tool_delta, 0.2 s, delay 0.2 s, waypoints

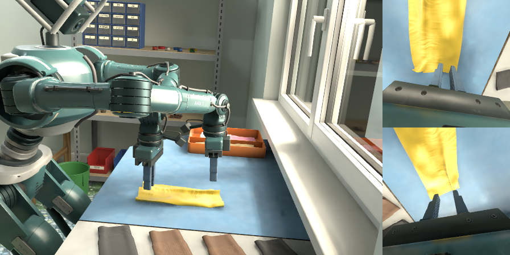R 91 425 1004, 6 100 1, 9 -1 100, 33. L -94 454 979, 0 100 0, -21 0 -98, 17. Base. Camera 1242, 2 28 96, 100 -6 0

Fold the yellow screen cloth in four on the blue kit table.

R501500501500500500500 L497484490500500531506 B501501500
